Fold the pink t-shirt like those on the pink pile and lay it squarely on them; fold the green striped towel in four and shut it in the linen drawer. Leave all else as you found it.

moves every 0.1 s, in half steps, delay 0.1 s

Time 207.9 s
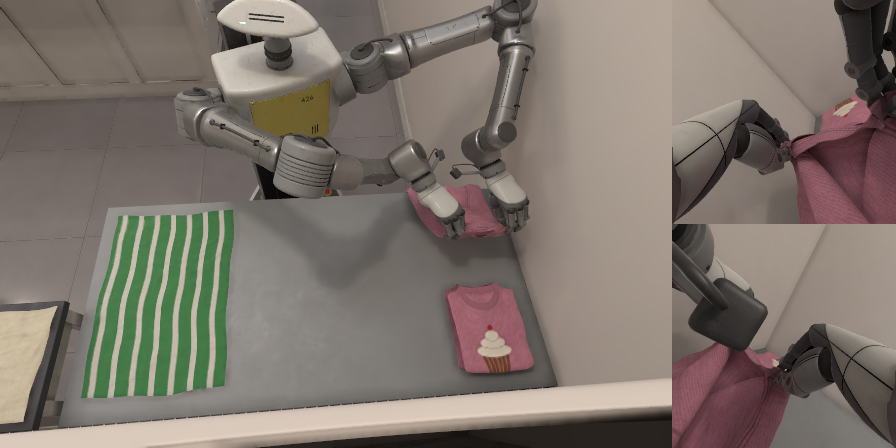C564 R585720353538587468540454421000t518548632i523563637m506559635r489553631e487644351 L620720357530588463463547580000t519450631i524435636m506439636r489444631e615647472

R503502458t503528485e493508488 L504500460498498497500t502476487
R503502456t503528485 L503500456t502476487
R504500453499500498500t503528485 L504500453496500498500t502476487
R504498453496500498500t503528485 L504498453t502476487
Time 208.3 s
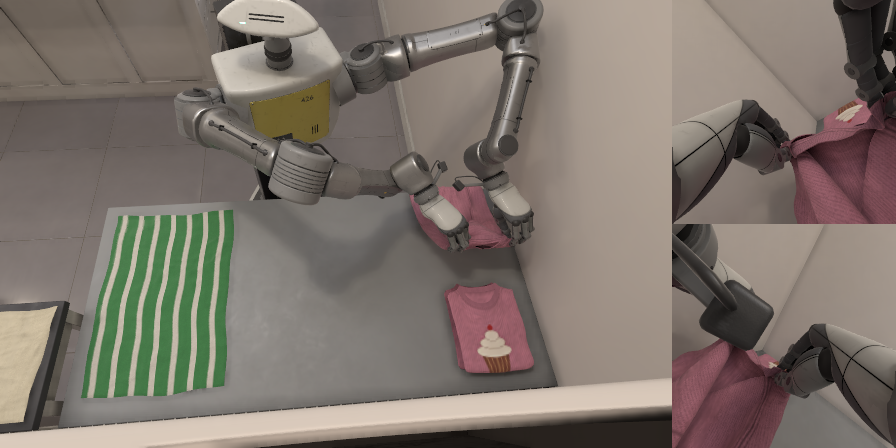C564 R586721344539586468541452422000t518548632i523563637m506559635r489553631e486645349 L622721348532587463462548579000t519450631i524435636m506439636r489444631e616647463

R506498452t503528485e493512488 L504498453497500499500t502476487
R506498452t503528485e494510490 L505498455497498499500t502476487
R504496453497500499500t503528485e493512488 L504496453496500498500t502476487
R503494451496500498500t503528485e492512486 L504492453496500498500t502476487
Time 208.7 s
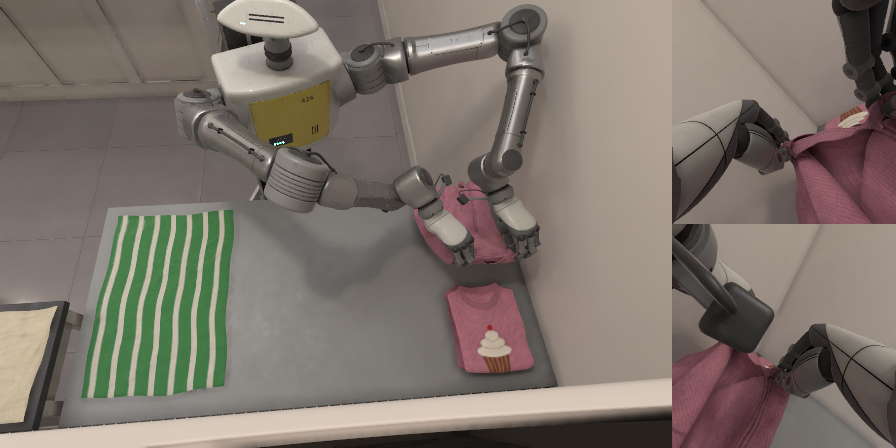C564 R588721334539586466540451423000t518548632i523563637m506559635r489553631e484647346 L623721338532586461462549578000t519450631i524435636m506439636r489444631e616647453

R504490453t503528485e493512488 L504490453t502476487
R505484455t503528485e494508490 L505484455t502476487
R503478456497500499500t503528485e492504491 L503478456497500499500t502476487
R503474458t503528485e493502493 L503470458496500498500t502476487
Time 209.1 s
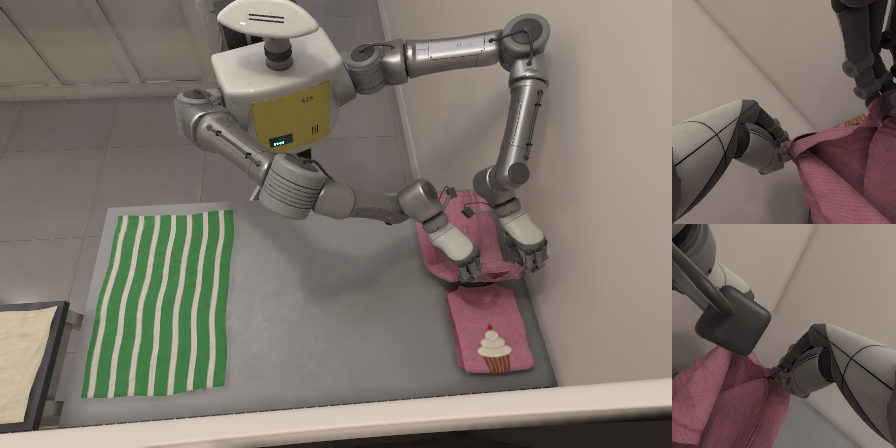C564 R589719324540585465540450423000t518548632i523563637m506559635r489553631e482648343 L625719328533586460463550578000t519450631i524435636m506439636r489444631e616647445

R504470460498500497500t503528485e491500494 L502470461t502476487
R503468463498500497500t503528485e492498495 L503468463t502476487
R503468466t503528485e493496497 L503468466497500499500t502476487e487486468
R502468468t503528485 L502466468t502476487
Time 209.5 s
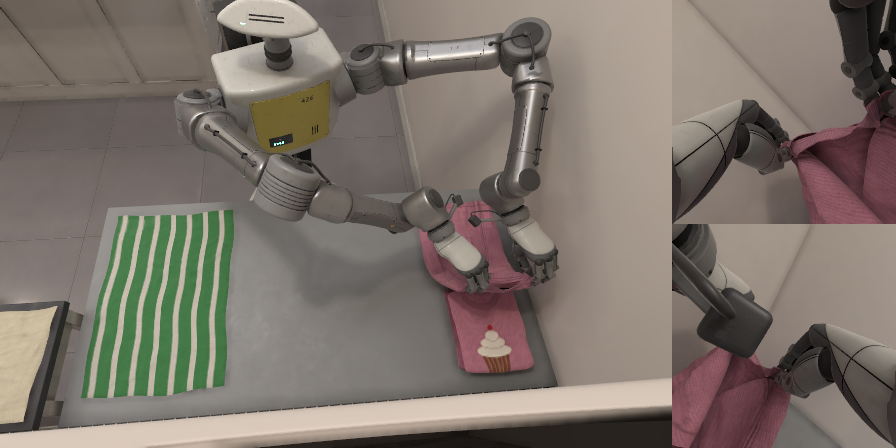C564 R591713316541584464539448424000t518548632i523563637m506559635r489553631e479647342 L626713320533585459463552577000t519450631i524435636m506439636r489444631e614645438

R501468471t503528485 L502468473t502476487
R501468474499500498500t503528485 L502470476t502476487
R500472477t503528485 L501472478t502476487
R500476481t503528485 L500474481499500498500t502476487
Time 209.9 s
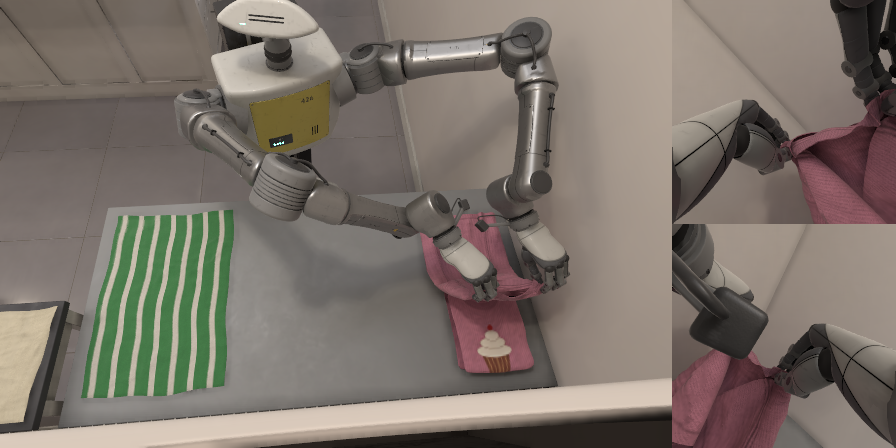C564 R592707310541584463539448424000t518548632i523563637m506559635r489553631e478646341 L627708314533585458463552577000t519450631i524435636m506439636r489444631e612642434

R499478487497500499500t503528485 L500478484t502476487
R498486492t503528485 L499486491t502476487
Rt503528485 Lt502476487
Rt503528485 Lt502476487
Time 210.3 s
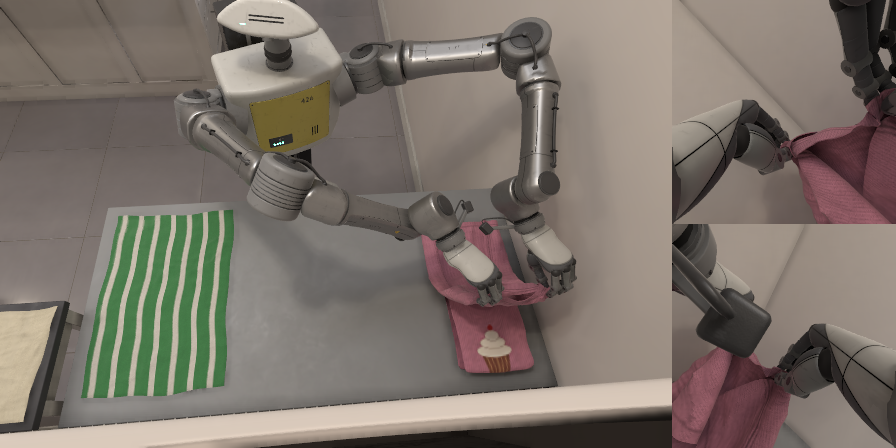C564 R592704307541583462539447425000t518548632i523563637m506559635r489553631e477645341 L628704311534584458464553577000t519450631i524435636m506439636r489444631e610640432

Rt503528485 Lt502476487
Rt503528485 Lt502476487
Rt503528485 Lt502476487
Rt503528485 Lt502476487
Rt503528485 Lt502476487
Rt503528485 Lt502476487
Rt503528485 Lt502476487
Rt503528485 Lt502476487
R496492505t503528485 L496492505t502476487
R496486509503500501500t503528485e505490509 L496486509t502476487
R497478514t503528485 L498478515501500502500t502476487
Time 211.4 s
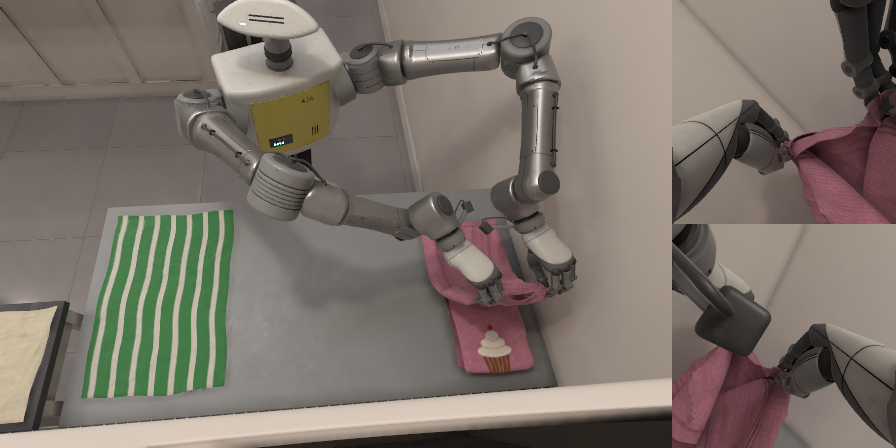C564 R592704307541583463539447425000t518548632i523563637m506559635r489553631e477645341 L628704311534584458464553577000t519450631i524435636m506439636r489444631e610640432

R497472518t503528485 L497474518t502476487
R496468521501500502500t503528485 L496470521503500501500t502476487
R494466520504500502500t503528485 L494466520503500501500t502476487
R493464523t503528485 L493462523504500502500t502476487
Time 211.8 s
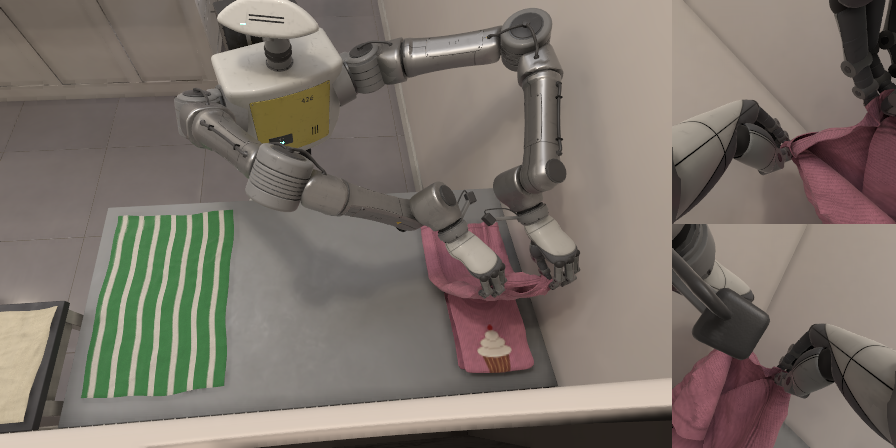C564 R592699311540584464540448424000t518548632i523563637m506559635r489553631e477640343 L627699315533585459463552577000t519450631i524435636m506439636r489444631e610638436

R492462526503500501500t503528485e499472514 L495460526t502476487
R494458529504500502500t503528485e500468519 L494458529504500502500t502476487
R493454530504500502500t503528485e500468519 L493456530504500502500t502476487
R491452531504500502500t503528485e496470516 L491454531504500502500t502476487
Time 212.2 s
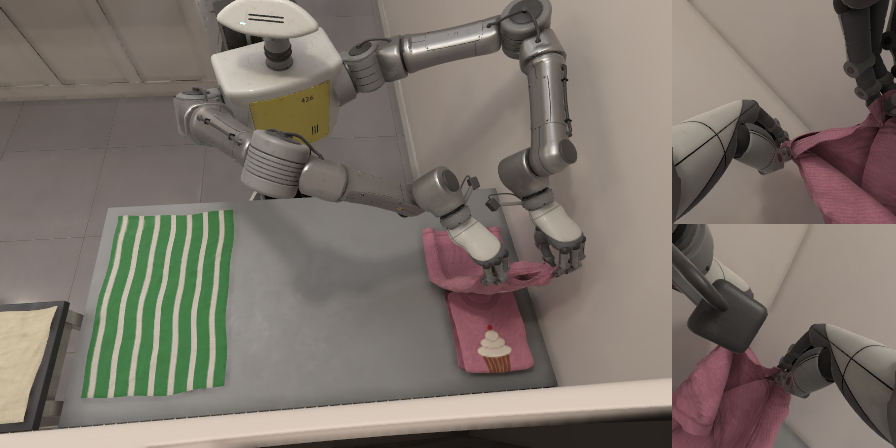C564 R591691316539586466540451423000t518548632i523563637m506559635r489553631e475634345 L627691320532586461462549579000t519450631i524435636m506439636r489444631e610634442

R489450532504500502500t503528485e494468518 L490450534504500502500t502476487
R490446534504500502500t503528485e494466520 L489448535504500502500t502476487
R489446535504500502500t503528485e493466523 L489444535504502502500t502476487
R487444536504500502500t503528485e491464524 L488444538504502502500t502476487
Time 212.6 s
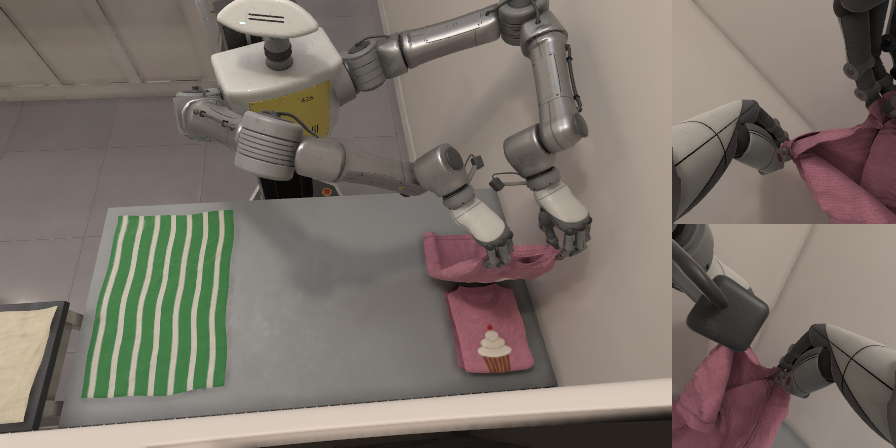C564 R590681322538587468541454422000t518548632i523563637m506559635r489553631e473626349 L625682327531588463462547580000t519450631i524435636m506439636r489444631e609631450

R486442539504500502500t503528485 L486442539505500504500t502476487
R485438540504500502500t503528485 L484440543t502476487
R482436544504500502500t503528485 L482436544505500504500t502476487
R478430549504500502500t503528485e483458529 L479432550t502476487
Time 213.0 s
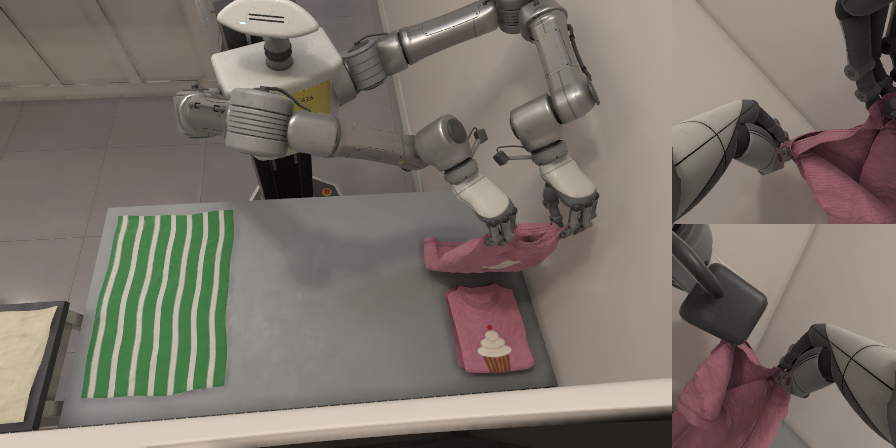C564 R587670330537588471542456420000t518548632i523563637m506559635r489553631e470618354 L623670335529589465461544581000t519450631i524435636m506439636r489444631e609630458

R473426552504500502500t503528485e480454533 L476428552503502505500t502476487
R470424554504500502500t503528485e476454533 L471426555t502476487
R464426552504500502500t503528485e474458530 L468426555503500505500t502476487
R461430547504500502500t503528485e469462526 L462430549505500504500t502476487
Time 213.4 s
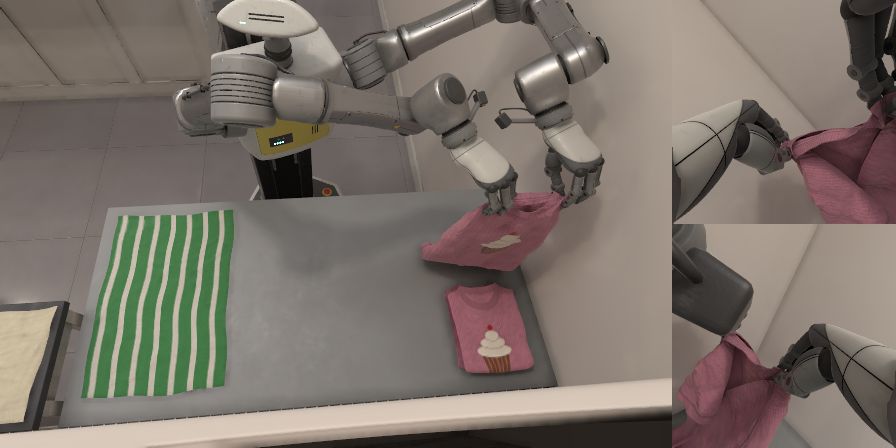C564 R582655341536590473542459419000t518548632i523563637m506559635r489553631e465608360 L618656346526591467461541582000t519450631i524435636m506439636r489444631e608630468

R457438540504500502500t503528485e469466521 L459436544505502504500t502476487
R455448530504500502500t503528485e467472515 L455444534503502505500t502476487
R454458521504500502500t503528485 L455454525t502476487
R447470509t503528485 L449468512500502504500t502476487
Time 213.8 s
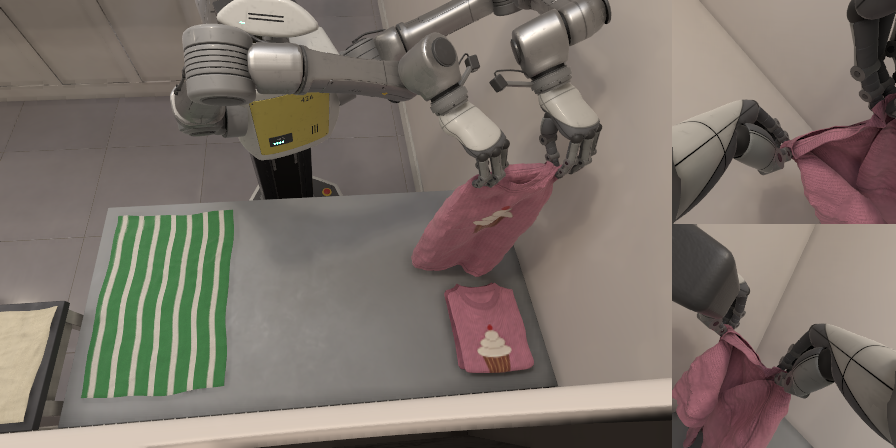C564 R574644348535591476543462418000t518548633i523563637m506559635r489553631e457600365 L610644354522592468460538583000t519450631i524435636m506439636r489444631e607629473

R437478496503502501500t503528485 L441476503500504507500t502476487
R426482486501504502500t503528485 L431482495498504508500t502476487e490478487
R420484481501504502500t503528485 L421484494498504508500t502476487e486474485
R416486478502504503500t503528485 L416486493498504508500t502476487e487474482
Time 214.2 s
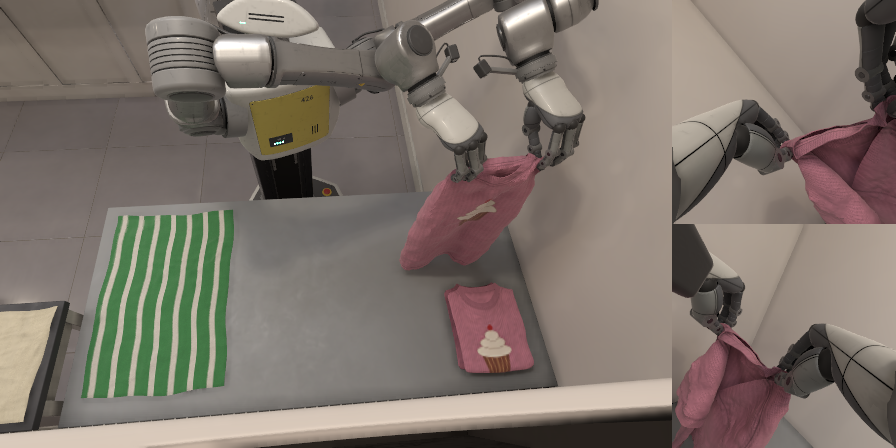C564 R562640347533591476542463417000t518548632i523563637m506559635r489553631e446597363 L598640354517593467460537584000t519450631i524435636m506439636r489444631e606626472

R415490477502504503500t503528485 L413488492496506509500t502476487e488476480
R422492475t503528485 L418492489496506509500t502476487
R429496475499504503500t503528485e440498490 L425494489498506508500t502476487
R437498473t503528485e445500491 L433496487500504507500t502476487
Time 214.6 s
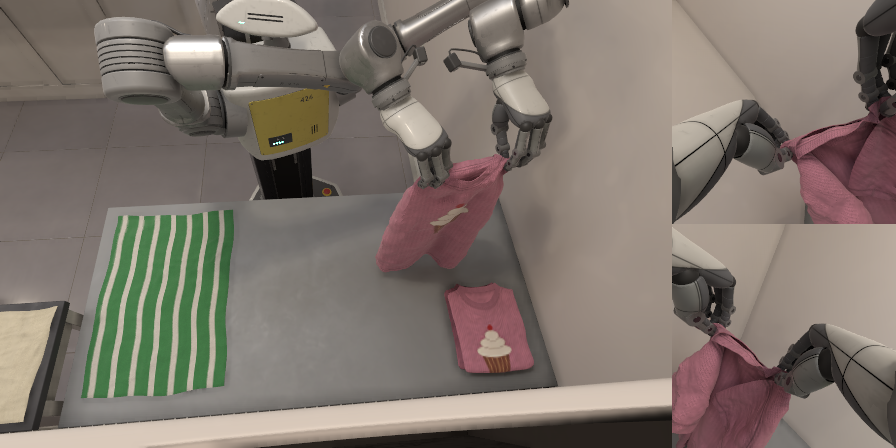C564 R545638342532592476541464416000t518548632i523563637m506559635r489553631e431595360 L581638352511593465461537585000t519450631i524435636m506439636r489444631e603621469

R440498471499504503500t503528485e449504489 L437496485500504507500t502476487
R444498469t503528485e453508484 L439498481499504505500t502476487
R447500467502502503500t503528485e454510486 L442500474499502505500t502476487
R451498466502502503500t503528485 L448498473499502505500t502476487
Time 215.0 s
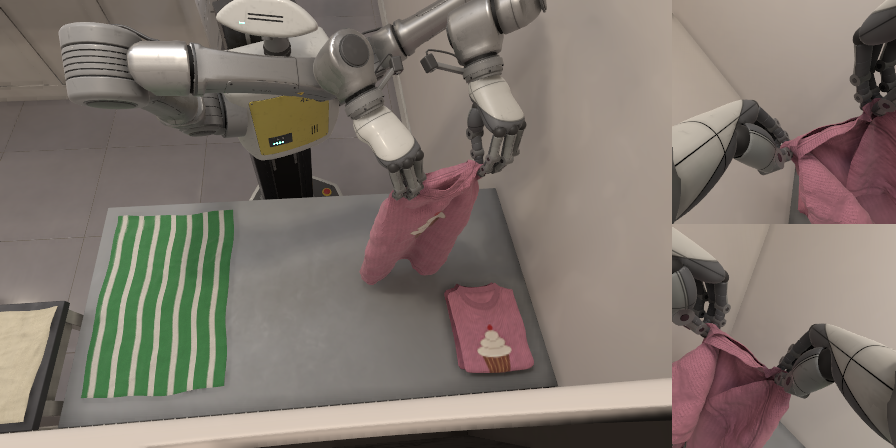C564 R534638335530592475539464415000t518548633i523563637m506559635r489553631e420595358 L569638348506593464462535585000t519450631i524435636m506439635r489444631e600616463

R455498464t503528485 L452498471t502476487
R458498465500502500500t503528485 L456498470498502504500t502476487
R461498467500502500500t503528485 L458498469498502504500t502476487
R464498468t503528485 L462498472t502476487
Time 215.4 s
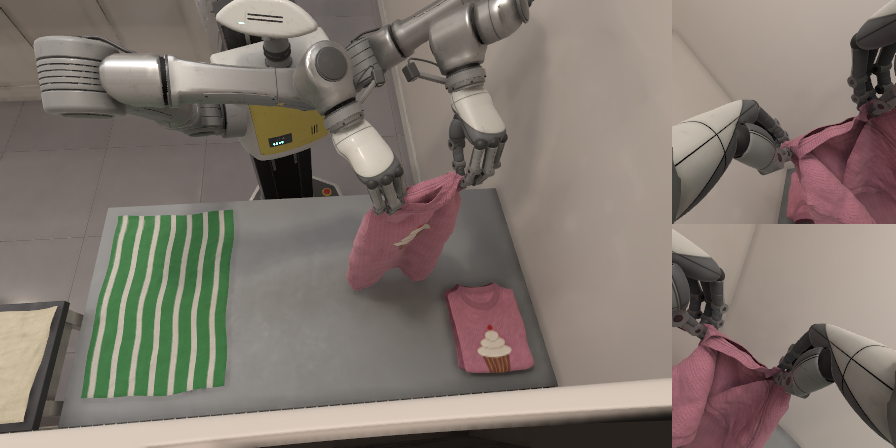C564 R525638328529592476539465415000t518548632i523563637m506559635r489553631e411598355 L559638341502593463462535586000t519450631i524435636m506439635r489444631e596611456

R468498470501502502500t503528485 L466498474499502503500t502476487
R472498473t503528485e478508495 L469498477t502476487e482484471
R475498475500502500500t503528485e482506497 L473498479499502503500t502476487e482486474
R479498480t503528485 L477496481t502476487
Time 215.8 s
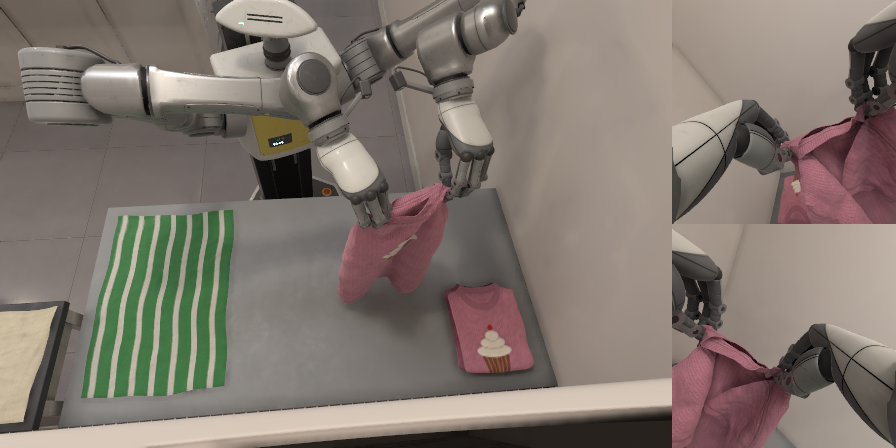C564 R520638321528593476538466414000t518548632i523563637m506559635r489553631e405600353 L553638336501593463462534586000t519450631i524435636m506439635r489444631e593608449

R482498483t503528485 L479498485498502501500t502476487
R487498487t503528485 L486498488t502476487
Rt503528485 L492498495t502476487
Rt503528485 Lt502476487
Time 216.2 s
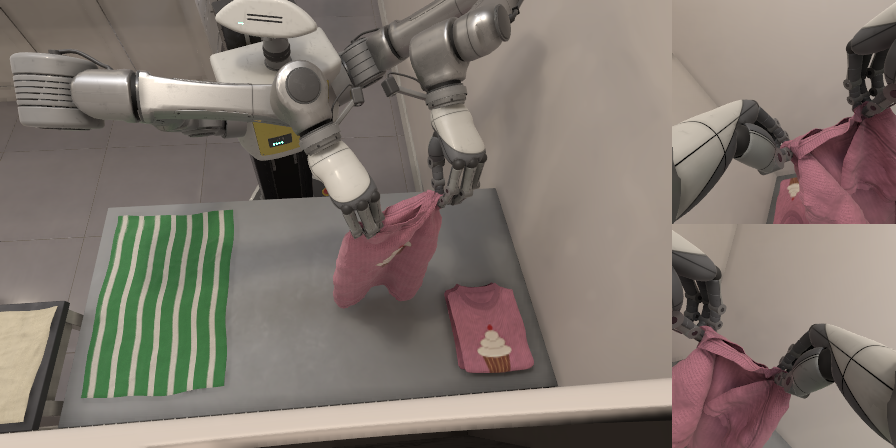C564 R517638318528593476538466414000t518548632i523563637m506559635r489553631e402602352 L549638332499593463463534586000t519450631i524435636m506439635r489444631e590606445

Rt503528485 Lt502476487
Rt503528485 Lt502476487
Rt503528485 Lt502476487
Rt503528485 Lt502476487
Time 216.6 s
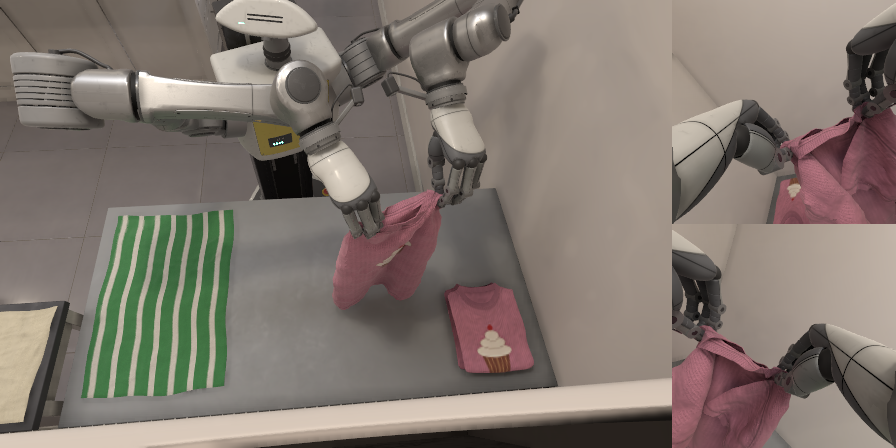C564 R517638318528593475538466414000t518548632i523563637m506559635r489553631e402602352 L549638332499593463463534586000t519450631i524435636m506439635r489444631e590606445

Rt503528485 Lt502476487
Rt503528485 Lt502476487
Rt503528485 Lt502476487
Rt503528485 Lt502476487
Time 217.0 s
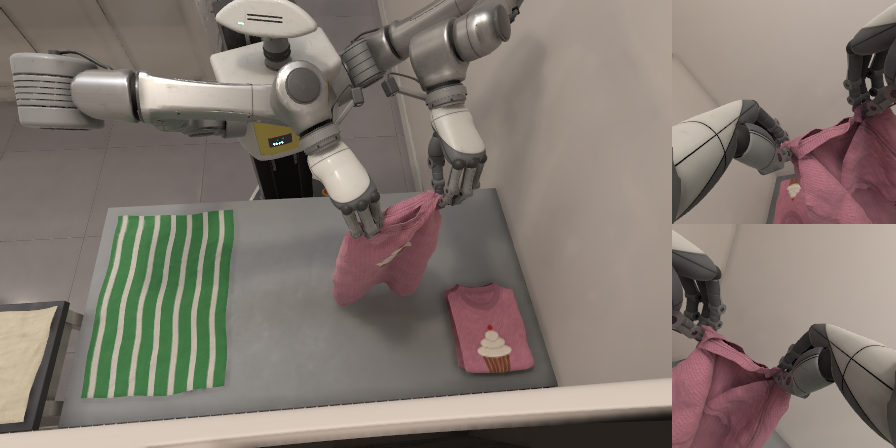C564 R517638318528593475538466414000t518548632i523563637m506559635r489553631e402602352 L549638332499593463463534586000t519450631i524435636m506439635r489444631e590606445

Rt503528485 Lt502476487
Rt503528485 Lt502476487
Rt503528485 Lt502476487
Rt503528485 Lt502476487
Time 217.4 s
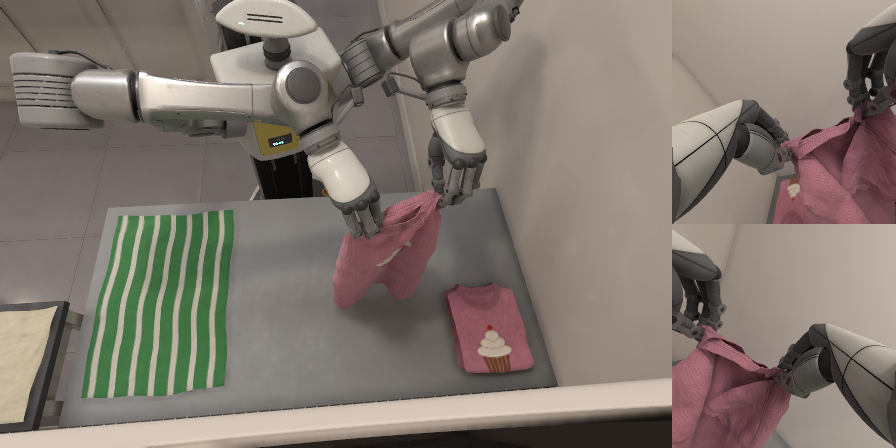C564 R517638318528593475538466414000t518548632i523563637m506559635r489553631e402602352 L549638332499593463463534586000t519450631i524435636m506439635r489444631e590606445

Rt503528485 Lt502476487
Rt503528485 Lt502476487
Rt503528485 Lt502476487
Rt503528485 Lt502476487
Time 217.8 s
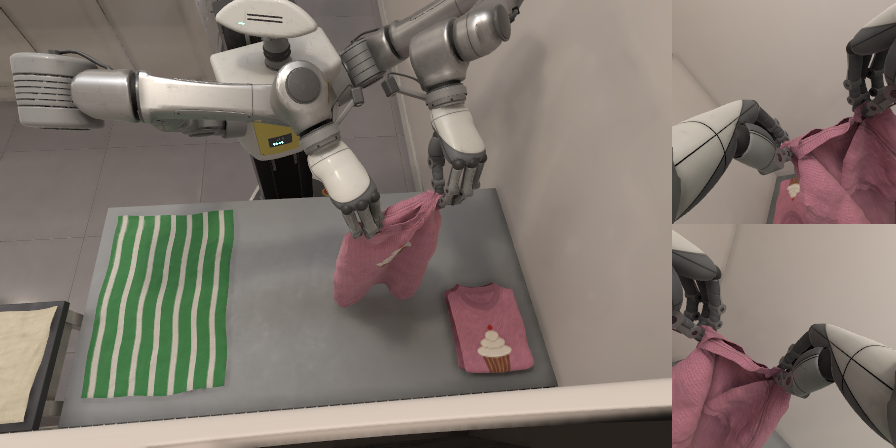C564 R517638318528593475538466414000t518548632i523563637m506559635r489553631e402602352 L549638332499593463463534586000t519450631i524435636m506439635r489444631e590606445

Rt503528485 Lt502476487
Rt503528485 Lt502476487
Rt503528485 Lt502476487
Rt503528485 Lt502476487
Rt503528485 Lt502476487 B498501499
Rt503528485 Lt502476487 B493503496
Rt503528485 Lt502476487 B484507492
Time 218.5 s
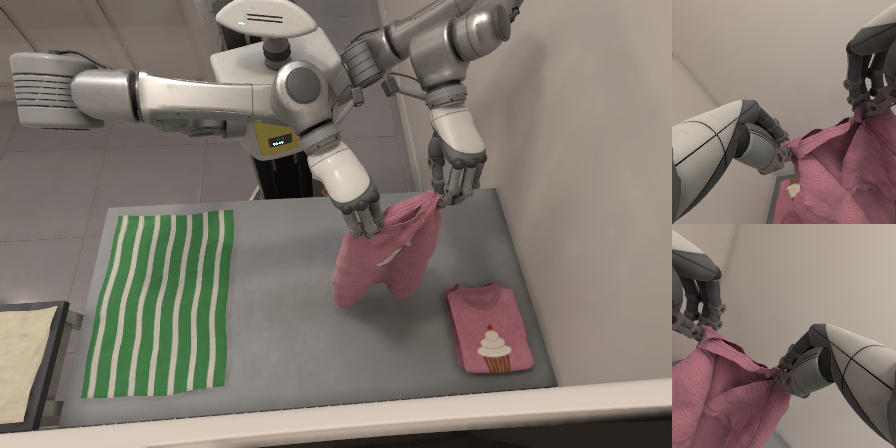C564 R517638318528593476538466414000t518548632i523563637m506559635r489553631e402602352 L549638332499593463463534586000t519450631i524435636m506439635r489444631e590606445

Rt503528485 Lt502476487 B475511488
Rt503528485 Lt502476487 B466515484
Rt503528485 Lt502476487 B458519480
Rt503528485 Lt502476487 B451522477
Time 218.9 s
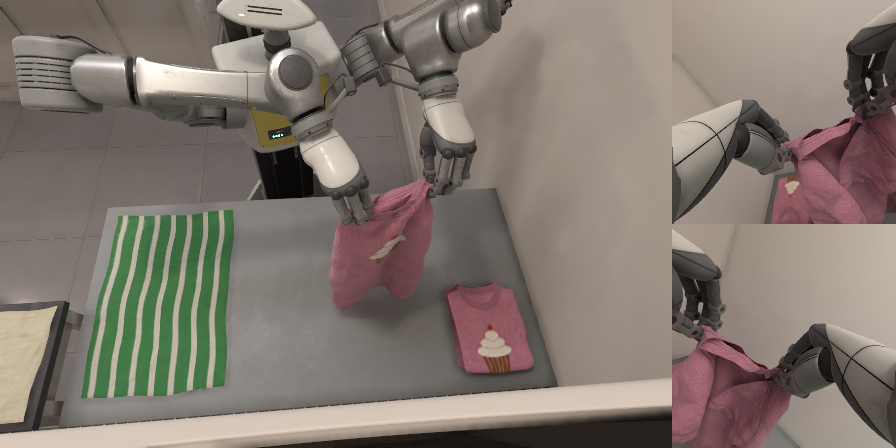C564 R512638326528593475535466413000t518548632i523563637m506559635r489553631e398602365 L545638339498593463465534587000t519450631i524435636m506439635r489444631e590606452

Rt503528485 Lt502476487 B446525474
Rt503528485 Lt502476487 B442527472
Rt503528485 Lt502476487 B437529470
Rt503528485 Lt502476487 B435530468
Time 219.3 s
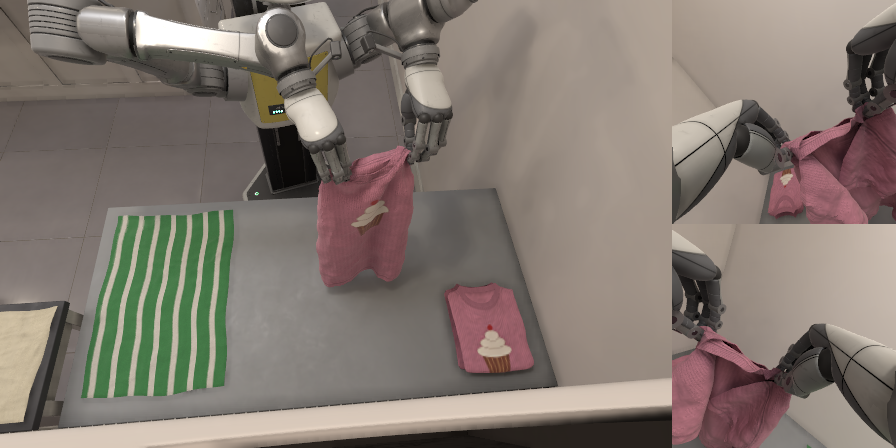C564 R504638347526593473529466410000t518548632i523563637m506559635r489553631e393602393 L538638357496593463472534590000t519450631i523435636m506439635r489444631e590606466

Rt503528485 Lt502476487 B433531467
Rt503528485 Lt502476487 B432532467
Rt503528485 Lt502476487 B433531468
Rt503528485 Lt502476487 B436530469
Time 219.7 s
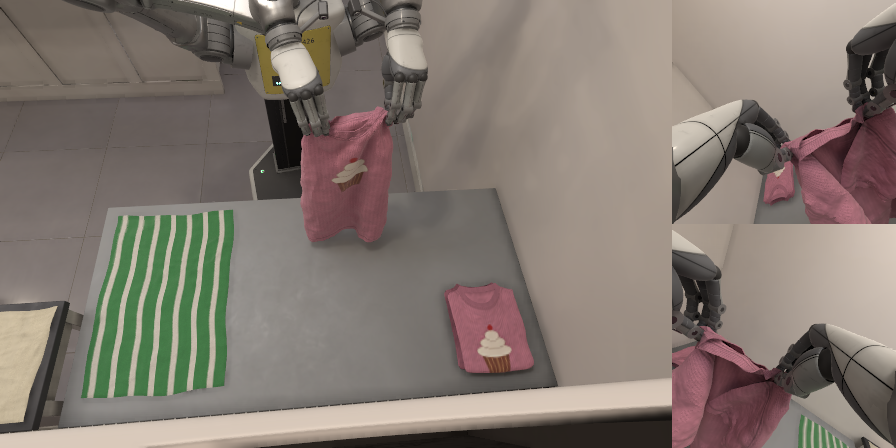C564 R495638374523593470520466408000t518548632i523563637m506559635r489553631e389602429 L530638381492593464480534592000t519450631i523435636m506439635r489444631e592606484

Rt503528485 Lt502476487 B440528471
Rt503528485 Lt502476487 B443527473
Rt503528485 Lt502476487 B448524475
Rt503528485 Lt502476487 B454521478
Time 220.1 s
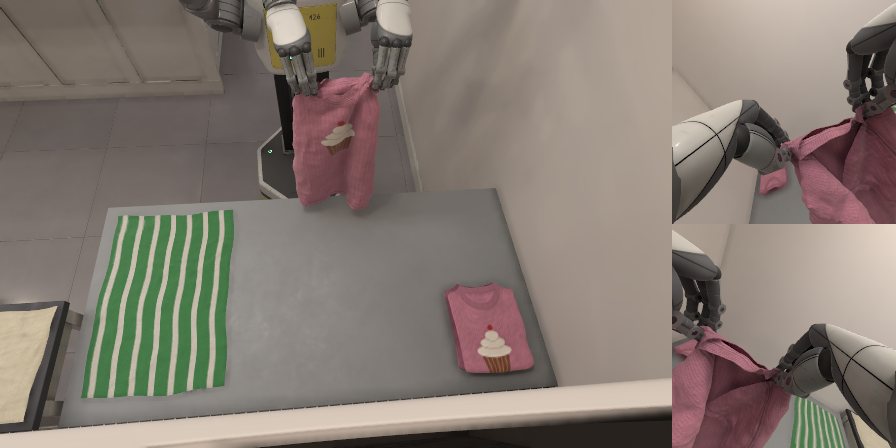C564 R489638399520593469513466407000t518548632i523563637m506559635r489553631e389602463 L525638403489593464488534593000t519450631i523435636m506439635r489444631e595606500

Rt503528485 Lt502476487 B462517481
Rt503528485 Lt502476487 B470513485
Rt503528485 Lt502476487 B479509490
Rt503528485 Lt502476487 B488506494
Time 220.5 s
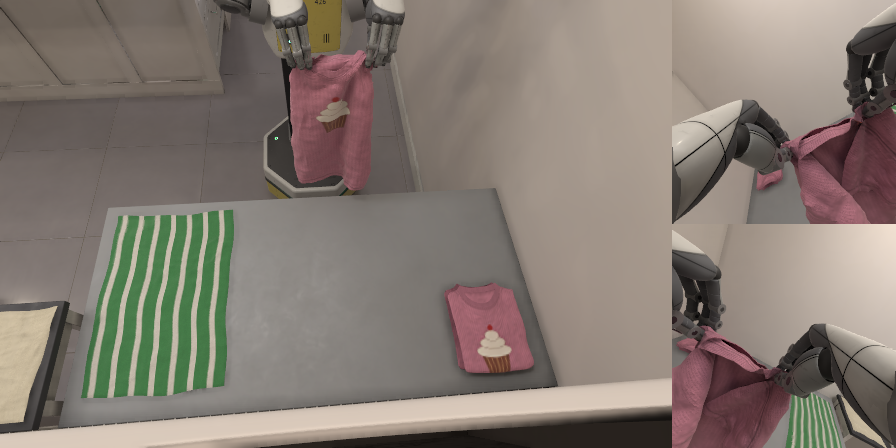C564 R487638416519593467507465406000t518548632i523563637m506559635r489553631e390602485 L523638419487593465493535594000t519450631i523435636m506439635r489444631e598606511

Rt503528485 Lt502476487
Rt503528485 Lt502476487
Rt503528485 Lt502476487
Rt503528485 Lt502476487
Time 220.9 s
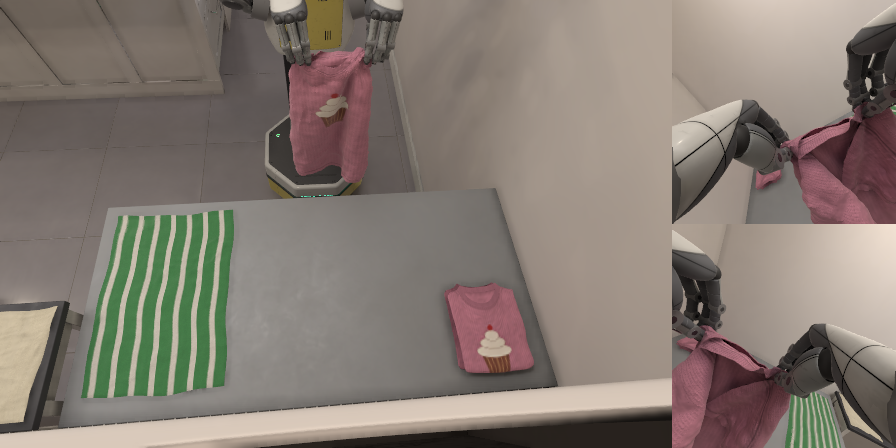C564 R487638418518593467506466406000t518548632i523563637m506559635r489553631e390602489 L522638420487593465494534594000t519450631i523435636m506439635r489444631e598606513

Rt503528485 Lt502476487
Rt503528485 Lt502476487
Rt503528485 Lt502476487
Rt503528485 Lt502476487
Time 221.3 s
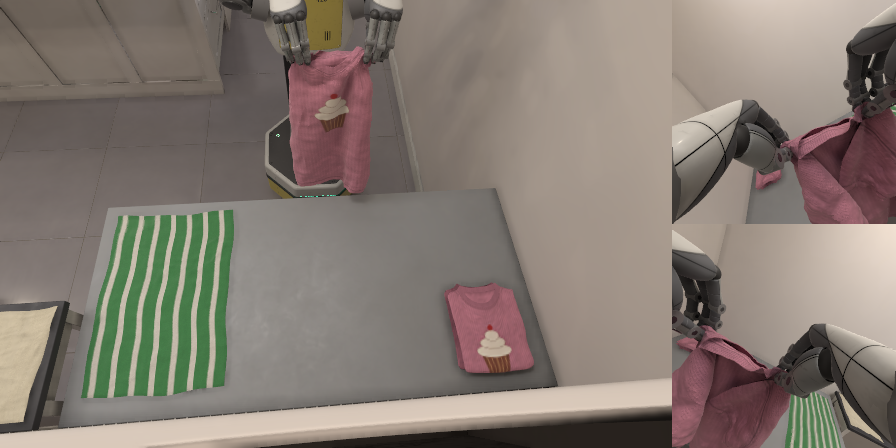C564 R486638419518593467506466406000t518548632i523563637m506559635r489553631e390602489 L522638421487593465494534594000t519450631i523435636m506439635r489444631e598606513

Rt503528485 Lt502476487
Rt503528485 Lt502476487
Rt503528485 Lt502476487
Rt503528485 Lt502476487
